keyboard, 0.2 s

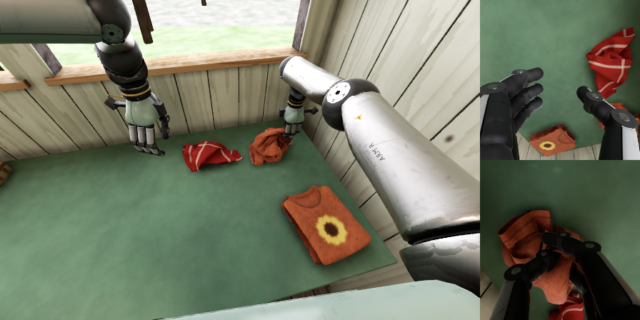R 210 539 617, 0 100 -1, 14 -1 -99, 0, tips 0 -7 144, 23 -13 140, 0 11 149, -23 -5 144. L -229 366 386, 0 100 0, 24 0 97, 45, tips 0 32 145, 23 -30 146, 0 -31 146, -23 -31 146. Base. Head -7 49. Camera 634, 0 76 66, 100 0 0

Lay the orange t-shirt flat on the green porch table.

R> a4 r27 s4 i1 x1 L> x1
